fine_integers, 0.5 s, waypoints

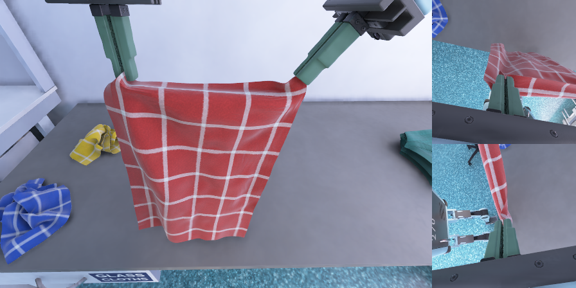R 465 -123 1174, -12 57 -82, 99 0 -14, 2. L 468 123 1176, -13 1 -99, 0 -100 -1, 2. Base. Head 0 43. Camera 209 0 1280, 73 0 -68, 0 -100 0
46453,-12307,117447,-18659,-17921,-4382,195,46813,12260,117555,-31263,28,2110,249,0,0,0,-10,7503

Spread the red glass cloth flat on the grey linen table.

48453,-12309,112447,-18606,-18239,-4746,402,48813,12258,112555,-31292,-116,1562,121,0,-22,0,-17,7500
